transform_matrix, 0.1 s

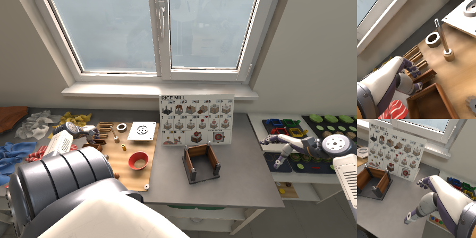R 640 22 202, -32 30 -90, 69 72 0, 96, tips 15 -12 123, 21 106 124, 4 106 125, -13 107 122, -28 104 102. L 196 797 41, 1 0 -100, -76 -65 -1, 20, tips 15 -30 124, 23 -64 126, 6 -64 125, -10 -40 66, -22 -39 60. Base. Camera 111 56 753, 53 49 -69, 68 -74 0
right matrix: -0.651 0.690 -0.316 0.640 0.621 0.724 0.301 0.022 0.436 -0.001 -0.900 0.202; gripper: 0.096; thumb: 0.015 -0.012 0.123; index: 0.021 0.106 0.124; middle: 0.004 0.106 0.125; ring: -0.013 0.107 0.122; little: -0.028 0.104 0.102
left matrix: 0.649 -0.761 0.009 0.196 -0.761 -0.649 0.005 0.797 0.002 -0.010 -1.000 0.041; gripper: 0.020; thumb: 0.015 -0.030 0.124; index: 0.023 -0.064 0.126; middle: 0.006 -0.064 0.125; ring: -0.010 -0.040 0.066; little: -0.022 -0.039 0.060
base: 0.000 0.000 0.000

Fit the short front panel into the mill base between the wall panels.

right matrix: -0.651 0.690 -0.316 0.640 0.621 0.724 0.301 0.022 0.437 -0.001 -0.900 0.202
left matrix: 0.648 -0.761 0.008 0.195 -0.761 -0.648 0.005 0.797 0.001 -0.010 -1.000 0.041; gripper: 0.013; thumb: 0.015 -0.035 0.124; index: 0.023 -0.058 0.126; middle: 0.006 -0.059 0.125; little: -0.021 -0.039 0.059
